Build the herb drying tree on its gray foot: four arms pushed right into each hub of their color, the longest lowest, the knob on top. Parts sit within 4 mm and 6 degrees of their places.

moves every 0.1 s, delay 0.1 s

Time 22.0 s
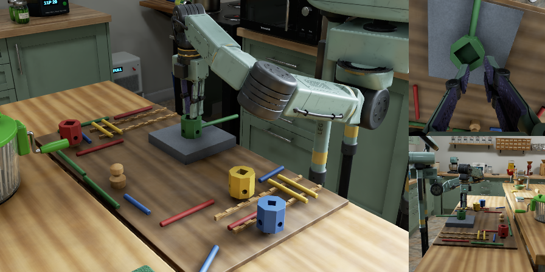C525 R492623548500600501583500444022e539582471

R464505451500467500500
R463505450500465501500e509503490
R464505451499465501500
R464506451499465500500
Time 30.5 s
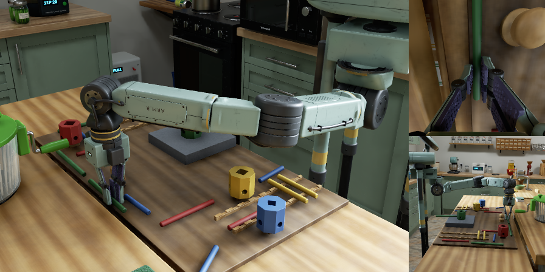C525 R451648483499600500578500562011e540594465

hold
hold
R500489500
R501477502500499500500
R504465508500491500500
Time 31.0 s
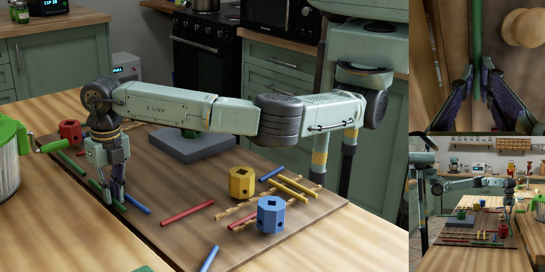C525 R452647483500600500578500562011e540593465

R508459517500482500500
R514464532500473499500
R520472545500466499500
R524484551500461500500
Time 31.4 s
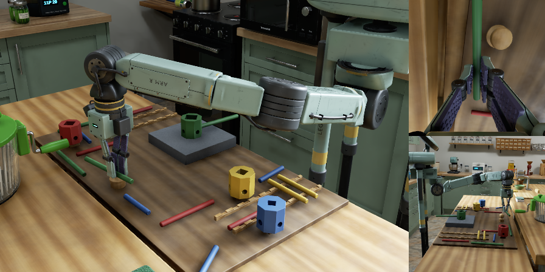C525 R456630493500600500556501583011e542582468

R525492553500458500500
R525498554501456500500
R524502554501456500500e497496505
R524506555501457499500e493501507
